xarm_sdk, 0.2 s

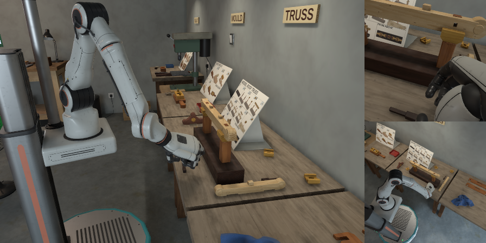R 419 -318 63, 16 40 -90, 95 -32 3, 20, tips 24 37 155, 24 95 156, 9 62 106, -14 57 94, -30 55 85. Base. Camera 42 -1164 592, 37 86 -36, 91 -41 -2
arm.set_servo_cartesian([418.9, -318.4, 63.2, 178.0, -25.5, 72.3])
arm.set_gripper_position(124)
arm.move_thumb(24.3, 37.4, 154.8)
arm.move_index(24.4, 95.4, 156.0)
arm.move_middle(9.1, 61.8, 106.0)
arm.move_ring(-14.1, 57.0, 94.3)
arm.move_little(-30.0, 55.1, 84.9)
base.move(0.0, 0.0, 0.0)

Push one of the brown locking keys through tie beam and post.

arm.set_servo_cartesian([419.7, -314.7, 53.2, 178.0, -25.5, 72.3])
arm.set_gripper_position(86)
arm.move_thumb(24.3, 43.6, 152.8)
arm.move_index(24.9, 90.8, 154.6)
arm.move_middle(9.1, 61.8, 103.5)
arm.move_ring(-14.1, 57.5, 91.8)
arm.move_little(-29.8, 55.5, 83.3)
base.move(0.1, 0.0, 0.0)
